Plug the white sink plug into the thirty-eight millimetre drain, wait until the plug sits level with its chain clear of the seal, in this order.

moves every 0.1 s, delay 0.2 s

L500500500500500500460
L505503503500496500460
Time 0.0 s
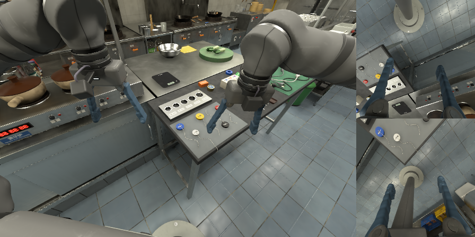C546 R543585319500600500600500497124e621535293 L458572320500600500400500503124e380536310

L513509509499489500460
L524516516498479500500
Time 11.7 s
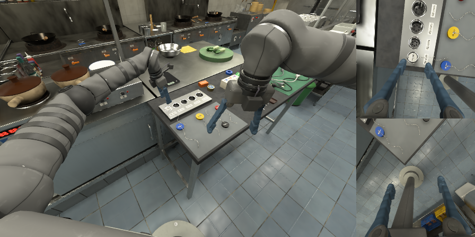C546 R543585319500600500600500496124e621535293 L482619408520597514555501416066e418563332

hold
hold
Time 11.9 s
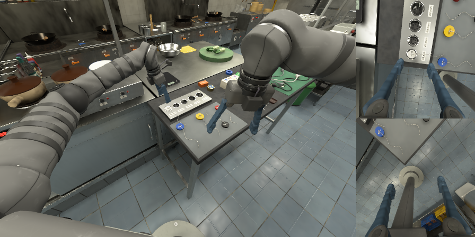C546 R543585319500600500600500496124e621535293 L481616406520597514555500416071e416562332

hold
hold
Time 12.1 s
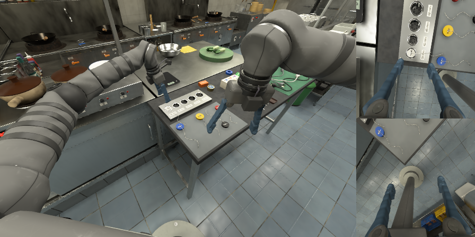C546 R543585319500600500600500496124e621535293 L481615405520597513555500416071e416562332

L500500500
hold
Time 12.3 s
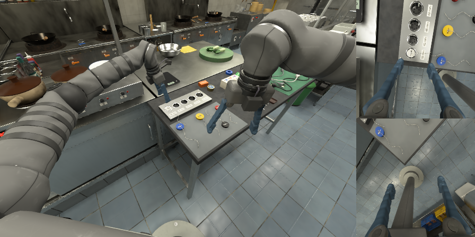C546 R543585319500600500600500496124e621535293 L481615405520597513555500416071e416562332

hold
hold
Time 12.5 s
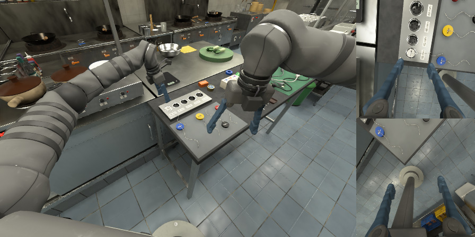C546 R543585319500600500600500496124e621535293 L481615405520597513555500416071e417562332

hold
hold
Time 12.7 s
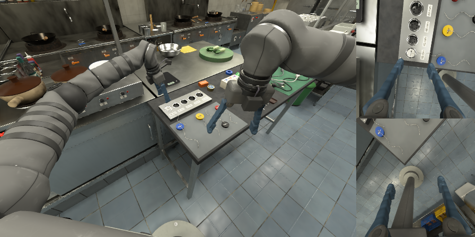C546 R543585319500600500600500496124e621535293 L481615405520597513555500416071e417562332

hold
hold
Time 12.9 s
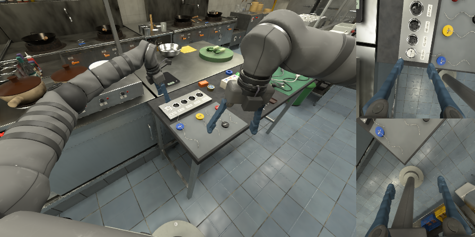C546 R543585319500600500600500496124e621535293 L481615405520597513555500416071e417562332

hold
hold
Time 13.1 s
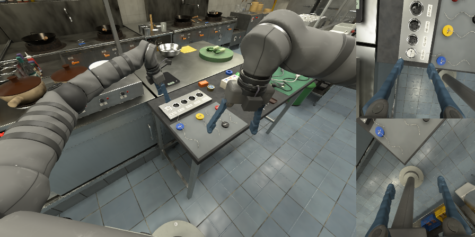C546 R543585319500600500600500496124e621535293 L481615405520597513555500416071e417562332

hold
hold
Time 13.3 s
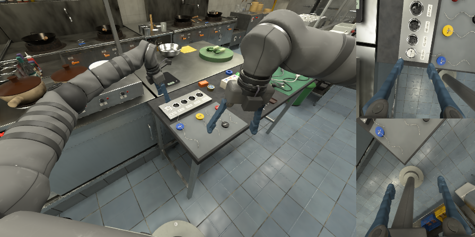C546 R543585319500600500600500496124e621535293 L481615405520597513555500416071e417562332

hold
hold
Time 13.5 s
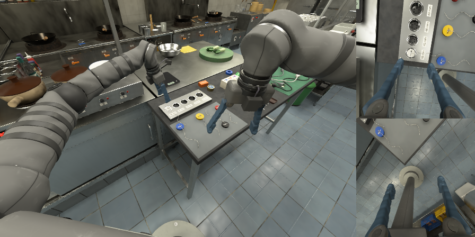C546 R543585319500600500600500496124e621535293 L481615405520597513555500416071e416562332

hold
hold
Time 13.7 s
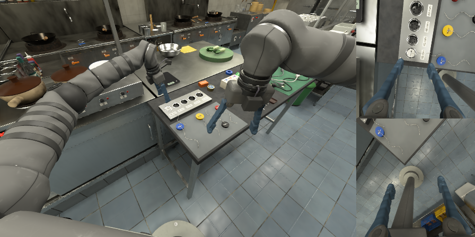C546 R543585319500600500600500496124e621535293 L481615405520597513555500416071e416562332

hold
hold
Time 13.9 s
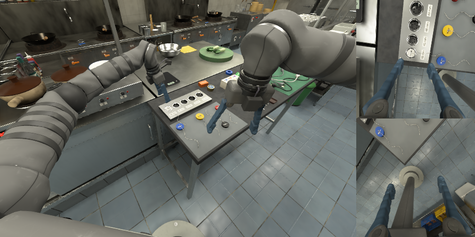C546 R543585319500600500600500496124e621535293 L481615405520597513555500416071e416562332

hold
hold
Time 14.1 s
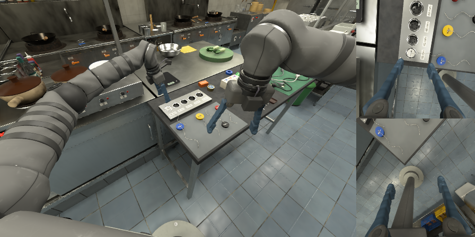C546 R543585319500600500600500496124e621535293 L481615405520597513555500416071e416562332

hold
hold
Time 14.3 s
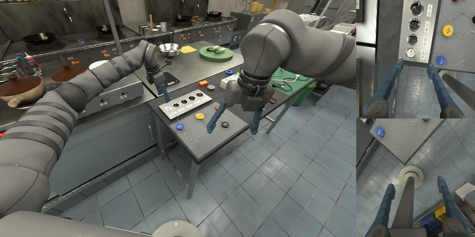C546 R543585319500600500600500496124e621535293 L481615405520597513555500416071e416562332

hold
hold
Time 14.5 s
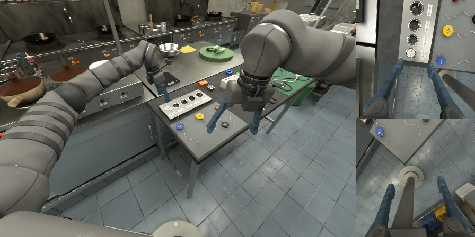C546 R543585319500600500600500496124e621535293 L481615405520597513555500416071e416562332

hold
hold
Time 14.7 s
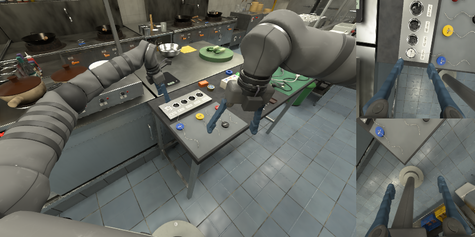C546 R543585319500600500600500496124e621535293 L481615405520597513555500416071e416562332

hold
hold
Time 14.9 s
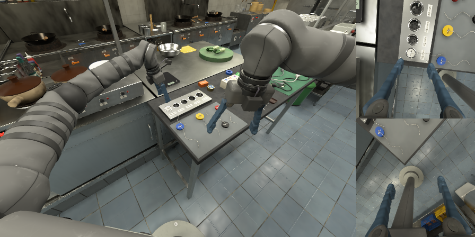C546 R543585319500600500600500496124e621535293 L481615405520597513555500416071e416562332

hold
hold
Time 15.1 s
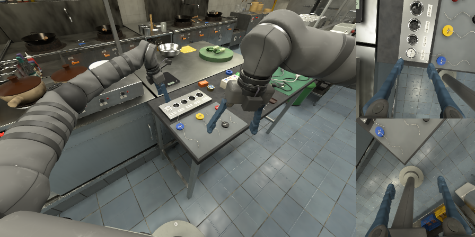C546 R543585319500600500600500496124e621535293 L481615405520597513555500416071e417562332

hold
hold
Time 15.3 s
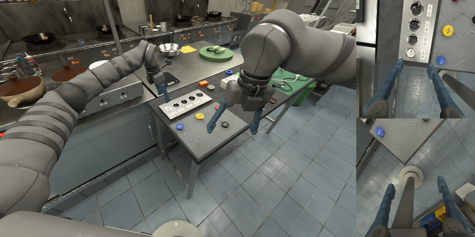C546 R543585319500600500600500496124e621535293 L481615405520597513555500416071e417562332

done
